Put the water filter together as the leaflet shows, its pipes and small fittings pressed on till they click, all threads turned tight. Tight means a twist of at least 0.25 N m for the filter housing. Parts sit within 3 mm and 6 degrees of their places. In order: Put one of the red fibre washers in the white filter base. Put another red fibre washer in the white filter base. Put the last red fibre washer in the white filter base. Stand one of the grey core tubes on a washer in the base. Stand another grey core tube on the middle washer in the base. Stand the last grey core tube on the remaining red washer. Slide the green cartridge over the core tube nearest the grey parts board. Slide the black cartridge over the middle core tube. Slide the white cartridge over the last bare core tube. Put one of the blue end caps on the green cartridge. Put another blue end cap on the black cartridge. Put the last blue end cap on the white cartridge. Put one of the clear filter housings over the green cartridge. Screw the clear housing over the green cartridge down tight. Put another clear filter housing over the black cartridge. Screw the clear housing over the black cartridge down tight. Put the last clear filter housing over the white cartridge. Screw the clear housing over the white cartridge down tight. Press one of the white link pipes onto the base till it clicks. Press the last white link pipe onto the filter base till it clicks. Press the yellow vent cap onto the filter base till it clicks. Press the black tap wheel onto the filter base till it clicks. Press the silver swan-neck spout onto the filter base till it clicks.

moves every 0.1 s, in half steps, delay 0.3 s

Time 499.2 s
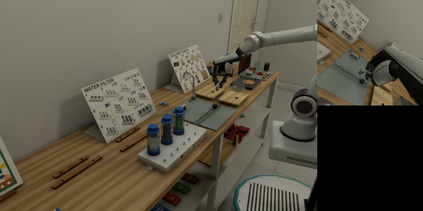C526 R585630591495600505419493558006t521554676i533582677m509581678r485561579l469559572e706552521

R427496389
R426496388
R426496388
R427496389
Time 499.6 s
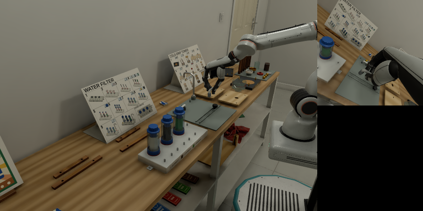C526 R568629564495600505420493559006t521554676i533581677m509580677r485561579l469559572e701549535

R427500389498500501500
R428508394
R428516394
R432534399496500501500
